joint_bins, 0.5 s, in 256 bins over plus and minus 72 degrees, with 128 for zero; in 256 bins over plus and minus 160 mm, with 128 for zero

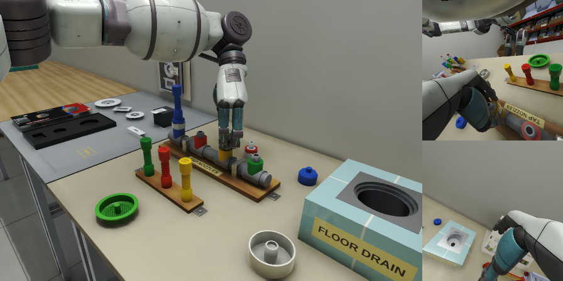R joints 153 31 -78 105 83 -98 72, 694 0 356, 0 0 -100, 100 0 0, 119, tips 21 -14 152, 30 130 154, 6 130 155. L joints -24 124 52 73 144 -98 -111, 722 461 99, -1 0 -100, 53 85 0, 32, tips 24 -30 153, 34 -82 155, 9 -83 154. Torso joints 278. Base. Camera 311 22 379, 57 69 -43, 77 -64 0

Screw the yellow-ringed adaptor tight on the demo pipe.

128 128 128 128 128 128 128 255 128 128 128 128 128 128 128 128 128 136 118 124 139 128 151 162 93 127 132 128 128 121 128 128 125 128 128 128 128 128
